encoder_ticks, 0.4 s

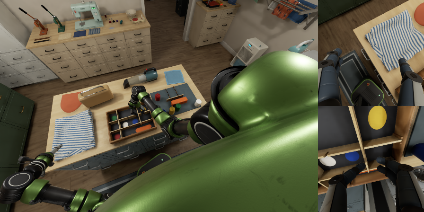R joints -4 15 78 35 -92 120, 515 -130 90, -29 -4 -96, -30 -94 14, 25, tips 0 -21 145, 12 21 146, -12 21 146. L joints 38 -6 124 40 -88 89, 466 434 245, 40 31 -86, 63 -77 1, 126, tips 0 75 145, 12 -74 147, -12 -74 147. Torso joints 818. Base. Head -34 60. Camera 91 -37 933, 41 -28 -87, -56 -83 0
2001,2217,2940,2446,1003,3412,25,0,-21,145,12,21,146,-12,21,146,2486,1980,3461,2504,1051,3064,126,0,75,145,12,-74,147,-12,-74,147,818,0,0,2048,1660,2733

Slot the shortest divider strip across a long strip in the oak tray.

2189,2187,3023,2457,1009,3560,29,0,-24,145,12,22,146,-12,22,147,2485,1981,3460,2504,1052,3064,126,0,75,145,12,-74,147,-12,-74,147,818,0,0,2048,1661,2733
